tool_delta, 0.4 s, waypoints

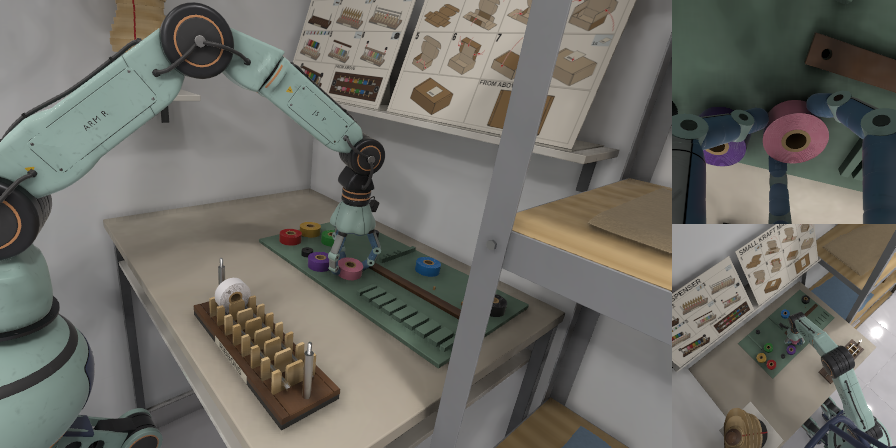R 60 420 807, -2 100 4, 46 4 -89, 46, tips 0 -23 142, 33 11 145, -33 12 145. Base. Camera 450, 3 37 93, 100 -8 0

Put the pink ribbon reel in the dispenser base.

R499505477556500500513t500486505i499510503m502509503 B500500500
